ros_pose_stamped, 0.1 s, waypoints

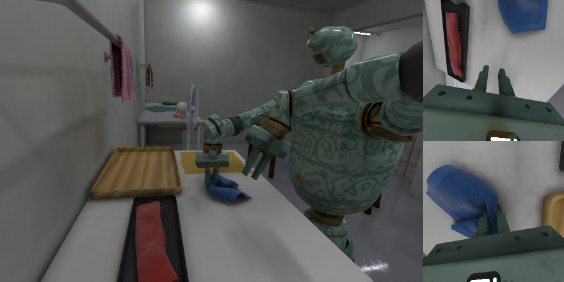R 511 -7 23, 0 10 -100, 100 1 0, 15. L 446 171 147, 42 1 -91, -91 -1 -42, 22. Base. Camera 693 702 386, -23 -94 -26, -97 22 6
right_pose: {position: {x: 0.5111, y: -0.0069, z: 0.0235}, orientation: {x: -0.704, y: -0.708, z: -0.034, w: 0.036}}
right_gripper: {position: 0.0147}
left_pose: {position: {x: 0.4461, y: 0.1712, z: 0.1467}, orientation: {x: -0.695, y: 0.686, z: -0.148, w: 0.155}}
left_gripper: {position: 0.0221}
base: {forward: 0.0000, left: 0.0000, turn_left: 0.000}

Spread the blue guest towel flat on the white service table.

right_pose: {position: {x: 0.5111, y: -0.0069, z: 0.0215}, orientation: {x: -0.705, y: -0.708, z: -0.035, w: 0.035}}
right_gripper: {position: 0.0497}
left_pose: {position: {x: 0.4466, y: 0.1713, z: 0.1468}, orientation: {x: -0.696, y: 0.686, z: -0.146, w: 0.149}}
base: {forward: 0.0000, left: -0.0001, turn_left: 0.000}
